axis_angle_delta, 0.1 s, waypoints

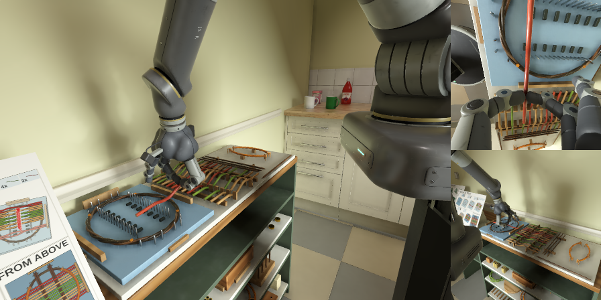R 559 -42 104, 8 -24 -97, 92 -36 16, 1, tips 0 -13 158, 30 98 175, 0 11 160, -30 95 176. Base. Camera 309 518 390, 20 -93 -31, -98 -20 -4

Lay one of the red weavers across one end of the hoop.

position: 2.0 4.3 -0.2; rotation: -0.11 -0.81 0.57 0.3; gripper: 0.0; thumb: 0.0 0.5 -0.3; index: 0.0 -0.3 0.1; middle: 0.0 -0.7 -0.4; ring: 0.0 0.0 0.0
base: 0.0 0.0 0.0
